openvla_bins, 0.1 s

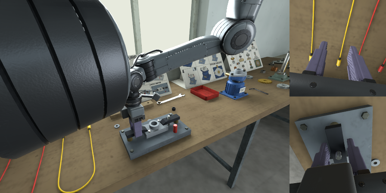R -34 131 527, 7 89 45, -41 -39 82, 36. L -298 88 446, 8 89 45, -91 25 -34, 40. Base. Camera 414, -7 -89 -46

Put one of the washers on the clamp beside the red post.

127 123 125 128 128 128 97 128 128 128 128 128 128 107 128 128 128
